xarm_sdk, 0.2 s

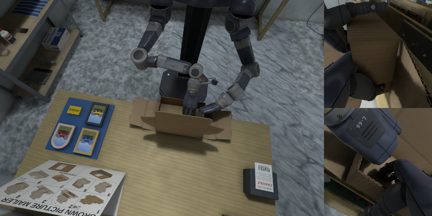R 524 55 816, 3 1 -100, 100 3 3, 74, tips 15 4 126, 21 90 126, 4 97 125, -13 91 122, -28 92 108. L 613 124 834, 79 -3 -61, 4 100 0, 0, tips 15 -38 124, 21 -50 126, 4 -52 124, -14 -50 123, -29 -49 109. Base. Camera 898 -29 1668, -38 -9 -92, -19 98 -2
right.set_servo_cartesian([524.5, 54.5, 815.6, 178.0, -0.6, 92.0])
right.set_gripper_position(658)
right.move_thumb(15.3, 4.2, 126.0)
right.move_index(20.6, 90.4, 126.3)
right.move_middle(4.3, 96.7, 125.0)
right.move_ring(-12.9, 91.4, 122.0)
right.move_little(-27.5, 92.5, 107.7)
left.set_servo_cartesian([612.6, 123.6, 833.7, -180.0, 52.4, 177.8])
left.set_gripper_position(0)
left.move_thumb(14.8, -37.5, 124.2)
left.move_index(20.7, -50.2, 125.6)
left.move_middle(3.8, -51.7, 124.3)
left.move_ring(-14.0, -50.0, 123.0)
left.move_little(-28.8, -49.4, 109.5)
base.move(0.0, 0.0, 0.0)

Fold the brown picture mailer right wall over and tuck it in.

right.set_servo_cartesian([524.3, 52.8, 806.4, 180.1, -0.1, 91.7])
right.set_gripper_position(699)
right.move_thumb(15.3, -2.8, 124.0)
right.move_index(20.6, 96.5, 125.3)
right.move_middle(3.3, 96.6, 125.0)
right.move_ring(-13.0, 96.4, 122.0)
right.move_little(-27.5, 97.5, 105.7)
left.set_servo_cartesian([614.6, 124.4, 823.9, -179.9, 52.9, 177.8])
left.move_thumb(16.9, -53.5, 118.2)
left.move_index(20.4, -40.2, 121.6)
left.move_middle(3.8, -49.8, 123.4)
left.move_ring(-12.1, -44.9, 120.9)
left.move_little(-28.6, -49.4, 109.1)
base.move(-0.1, 0.0, 0.0)
